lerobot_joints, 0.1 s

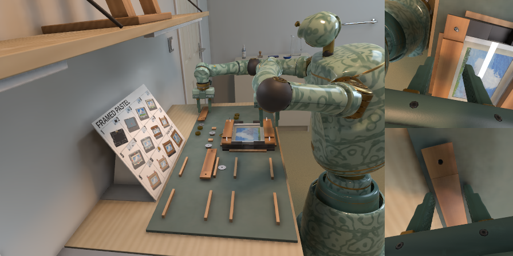R joints 104 27 -84 60 -131 113 86, 669 -221 24, 2 2 -100, -100 -1 -2, 45. L joints 124 40 -89 136 144 -108 40, 354 131 95, -1 0 -100, 100 0 -1, 45. Torso joints 192. Base. Camera 414 1149 531, 22 -89 -40, -98 -19 -10
{"right_j1.pos": 103.9, "right_j2.pos": 27.0, "right_j3.pos": -83.7, "right_j4.pos": 60.3, "right_j5.pos": -130.9, "right_j6.pos": 113.0, "right_j7.pos": 85.7, "right_grip.pos": 41, "left_j1.pos": 123.9, "left_j2.pos": 40.0, "left_j3.pos": -89.0, "left_j4.pos": 136.3, "left_j5.pos": 144.1, "left_j6.pos": -107.7, "left_j7.pos": 40.4, "left_grip.pos": 41, "t1.pos": 192.0, "forward.pos": 0.0, "left.pos": 0.0, "turn_left.pos": 0.0}

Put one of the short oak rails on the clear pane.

{"right_j1.pos": 103.9, "right_j2.pos": 27.0, "right_j3.pos": -83.7, "right_j4.pos": 60.3, "right_j5.pos": -130.9, "right_j6.pos": 113.0, "right_j7.pos": 85.6, "right_grip.pos": 24, "left_j1.pos": 123.9, "left_j2.pos": 40.0, "left_j3.pos": -89.0, "left_j4.pos": 136.2, "left_j5.pos": 144.1, "left_j6.pos": -107.7, "left_j7.pos": 40.4, "left_grip.pos": 41, "t1.pos": 192.0, "forward.pos": 0.0, "left.pos": 0.2, "turn_left.pos": 0.0}
